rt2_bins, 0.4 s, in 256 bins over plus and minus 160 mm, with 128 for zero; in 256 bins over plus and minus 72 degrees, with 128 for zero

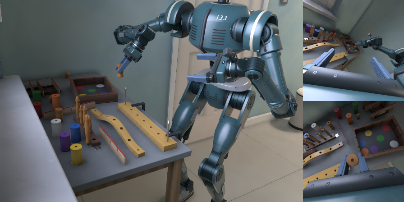R 408 -267 170, 54 -29 -79, -49 -87 -1, 27. L 386 130 274, 25 -95 -16, -86 -30 42, 110. Base. Camera 1257 698 586, -68 -61 -41, -68 73 5

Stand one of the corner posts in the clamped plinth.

0 116 189 131 128 128 138 254 128 128 128 128 128 128 0 128 128 128
